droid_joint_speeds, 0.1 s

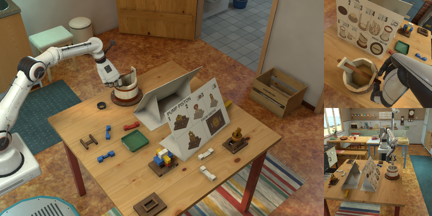R joints -18 47 60 -38 76 98, 810 206 170, 25 42 -87, 5 -91 -42, 14, tips 24 42 155, 25 92 156, 9 62 105, -14 58 92, -30 55 83. Torso joints 535. Base. Camera 7 -1276 1464, 46 58 -68, 78 -62 0

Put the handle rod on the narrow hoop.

[-0.02, -0.13, 0.22, 0.02, -0.10, 0.08, 0.90, 0.000, 0.000, 0.000, 0.000, 0.000, 0.000, 0.000, 0.000, 0.000, 0.000, 0.000, 0.000, 0.000, 0.000, 0.000, 0.001, 0.000, 0.000, 0.00]
